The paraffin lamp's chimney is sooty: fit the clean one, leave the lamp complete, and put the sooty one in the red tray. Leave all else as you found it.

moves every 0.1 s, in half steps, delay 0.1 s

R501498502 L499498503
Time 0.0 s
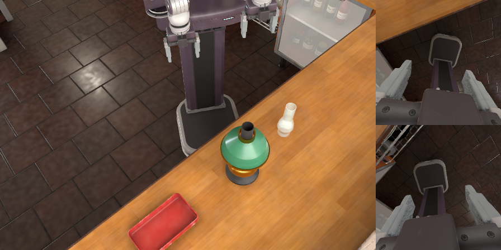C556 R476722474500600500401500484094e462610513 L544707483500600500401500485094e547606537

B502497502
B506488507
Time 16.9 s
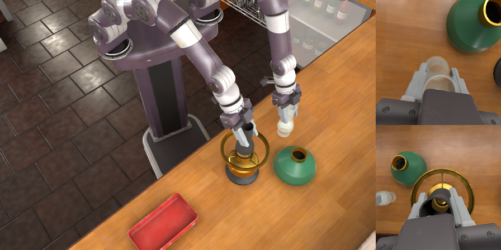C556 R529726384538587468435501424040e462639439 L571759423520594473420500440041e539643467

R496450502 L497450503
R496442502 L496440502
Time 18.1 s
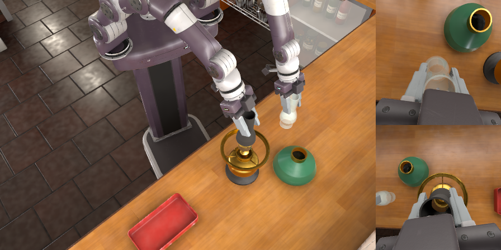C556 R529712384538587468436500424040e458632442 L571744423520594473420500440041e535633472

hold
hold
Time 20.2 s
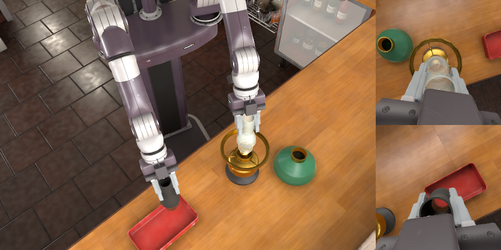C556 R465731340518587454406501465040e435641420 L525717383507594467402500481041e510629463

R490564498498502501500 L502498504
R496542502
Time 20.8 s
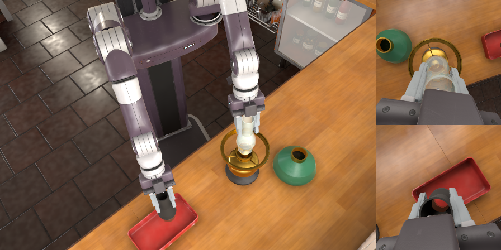C556 R462747338516587453405500468040e435651414 L525717383507594466402500482041e510629463

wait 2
R502496504 L502498504
R503496503 L503498503
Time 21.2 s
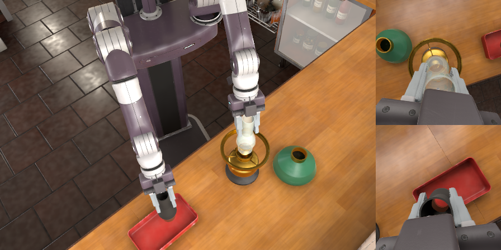C556 R462747338516587453405500468040e435651414 L525717383507594466402500482041e510629463

hold
L502498504
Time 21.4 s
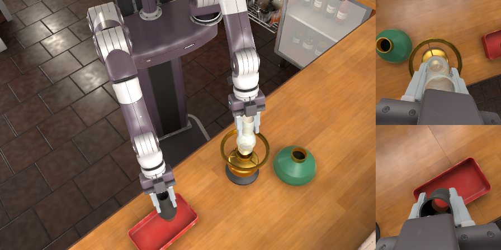C556 R462747338516587453405500468040e436651414 L525717383507594466402500482041e510629463

hold
hold
R499512503 L498516505
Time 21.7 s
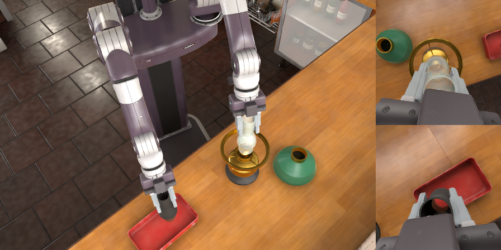C556 R463747338516587453405500468040e436651414 L526718383506594466402500482041e510629463

R499528503 L496532506
R502538504e506526484 L498536505e500512491
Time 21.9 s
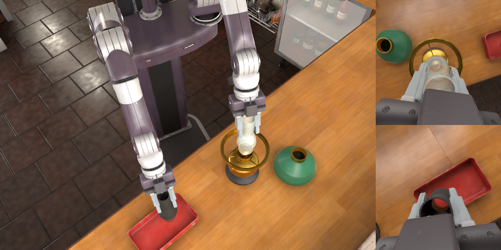C556 R462749338516587453405500468040e436653413 L525720383506594466402500482041e510631462

R502538504e506528484 L500530504e505514487
R500530504e503524488 L500526504e506516489
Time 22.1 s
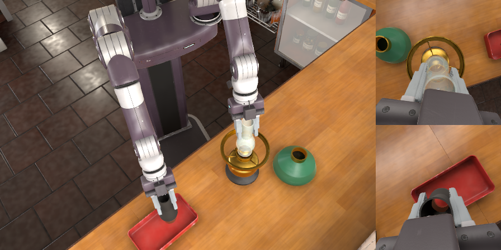C556 R463753338516587453405500467040e437656412 L525724383507594466402500482041e511632461

R499518503 L500520504e504514489
R499508503 L500510504e504510494
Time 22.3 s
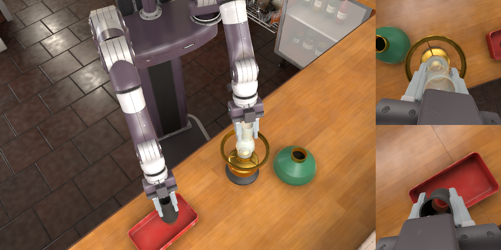C556 R463756338516587453405500467040e437657411 L525727383506594466402500482041e511633460

Le503506497
hold
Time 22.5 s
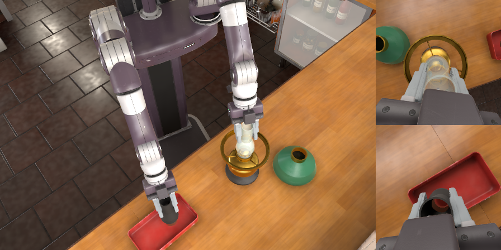C556 R463757337516586452405500468040e437657411 L525728383506594466402500482041e511633460

hold
R499504503501500502518 L501502502500500500518
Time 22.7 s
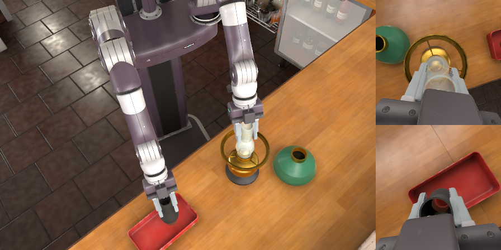C556 R463757338516586452405500468040e437658411 L525728384506594466402500482041e511634460

hold
R501500502500500500500
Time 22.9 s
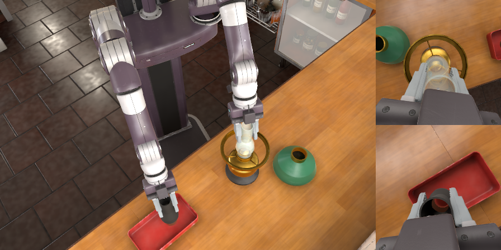C556 R463757338516587453405500468055e437658411 L525728384506594466402500482049e511634460

L499498503
R498492505500500500536 L498494505500500500536
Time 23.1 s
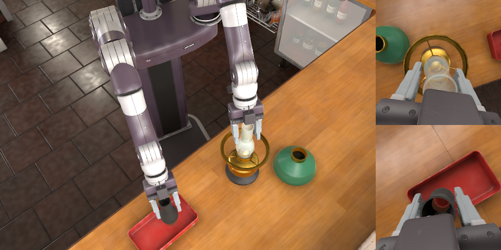C556 R463758337516587453405500468058e437658411 L525728383506594466402500482059e511634460

R497480512 L497480512498500501500
R494466520 L496462521496500500500
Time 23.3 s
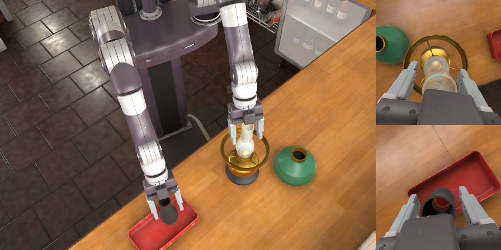C556 R462757338516587453405500468094e437656412 L525728384506594466402500482094e511632461

R490446531 L496442537
R487430539 L500426550497498499500
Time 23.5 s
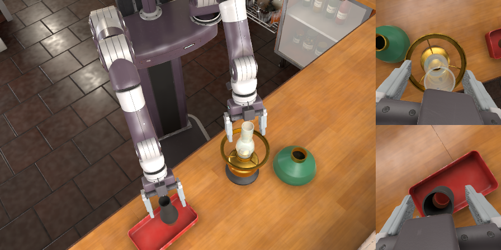C556 R462754339516587453405500468094e437654413 L525724385506593465402500482094e510630463

R486422543 L516430556495494498500
R487428541 L536448556495490498500
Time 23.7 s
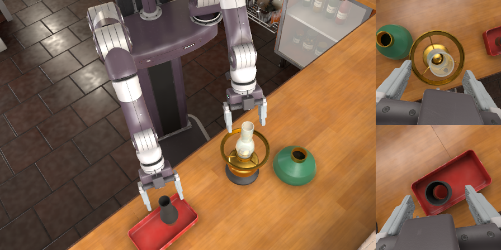C556 R460747343516587453405500468094e435646416 L525716390507593463402500481094e509624470

R491444530 L557476549496484500500
R494462520 L572502538497482499500
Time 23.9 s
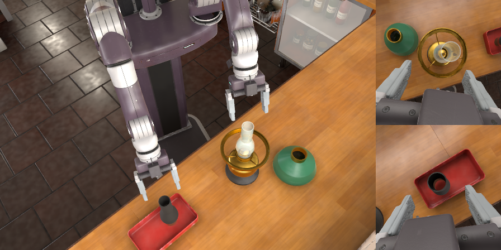C556 R459737349516586452405500468094e433636422 L530709398510591461403500476094e511618478

R498482510 L580532522497482497500
L579554506495482498500
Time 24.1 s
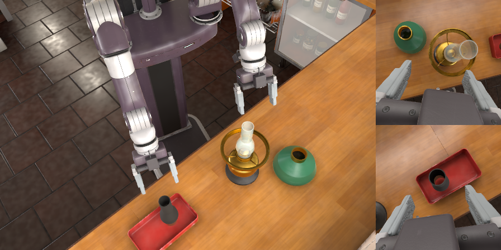C556 R458734351516587453405500468094e433634424 L538711401513591460405500469094e514619478

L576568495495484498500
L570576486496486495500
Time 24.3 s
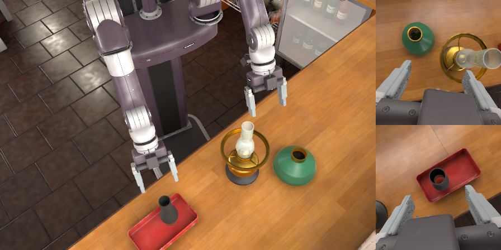C556 R458734351516587453405500468094e433634424 L545716401515590460407499464094e517621476

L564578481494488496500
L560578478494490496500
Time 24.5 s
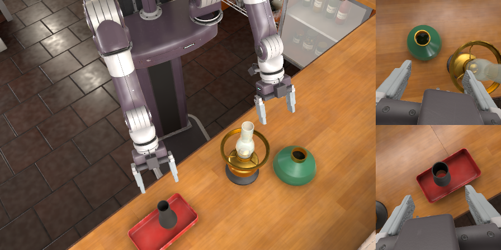C556 R458734350516587453405500468094e433634424 L553725399518590459409500460094e521627471

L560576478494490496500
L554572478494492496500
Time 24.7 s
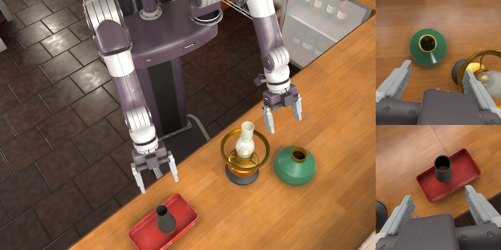C556 R458734351516587453405500468094e433634424 L559734397520589458410500456094e526633466

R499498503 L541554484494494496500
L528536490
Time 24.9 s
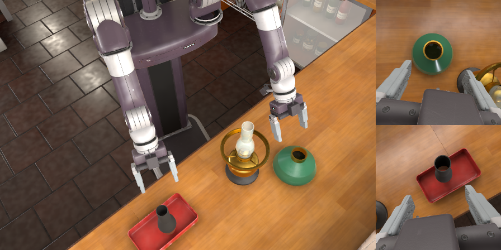C556 R458734351516587453405500468094e433634424 L566742394522588458412500453094e530641462

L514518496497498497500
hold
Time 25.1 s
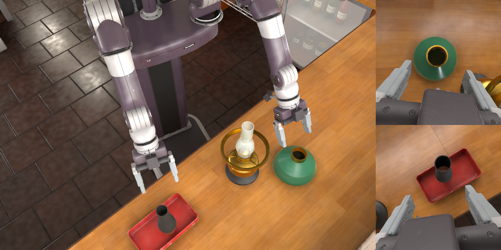C556 R458734351516587453405500468094e433634424 L569746392523587457412500452094e532645461

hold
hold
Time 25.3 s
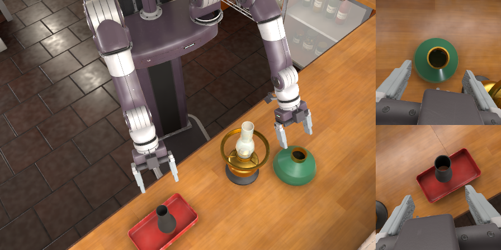C556 R458734351516587453405500468094e433634424 L569747392524587456412500452094e532646460

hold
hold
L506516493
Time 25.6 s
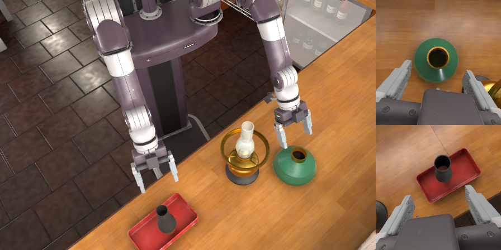C556 R458734351516587453405500468094e433634424 L569747392524586456412500452094e532646460

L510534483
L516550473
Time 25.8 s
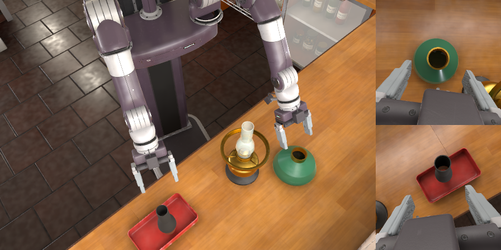C556 R458734351516587453405500468094e433634424 L570750391524587456412500452094e534650458

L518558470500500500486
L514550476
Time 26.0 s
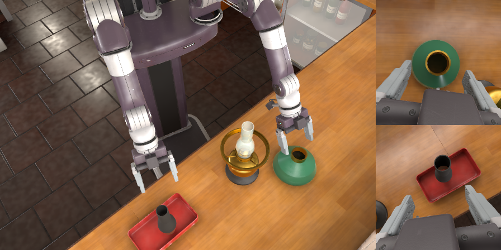C556 R458734351516587453405500468094e433634424 L571754388524587456412500452094e534654457

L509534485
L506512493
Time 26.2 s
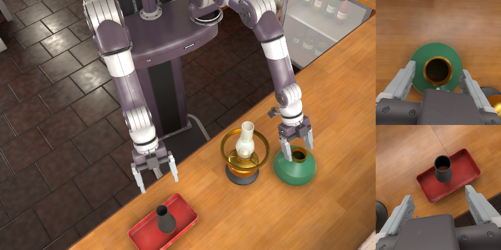C556 R458734350516587453405500468094e433634424 L573761385524587457413500452080e536661454

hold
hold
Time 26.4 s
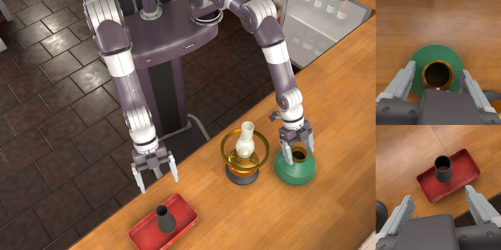C556 R458734351516587453405500468094e433634424 L574763384524587457412500452080e536663454

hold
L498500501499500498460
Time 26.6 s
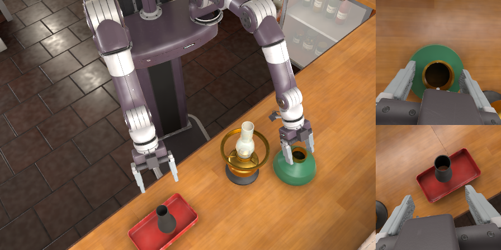C556 R458734351516587453405500468094e433634424 L574763384524587457413500452080e536663454

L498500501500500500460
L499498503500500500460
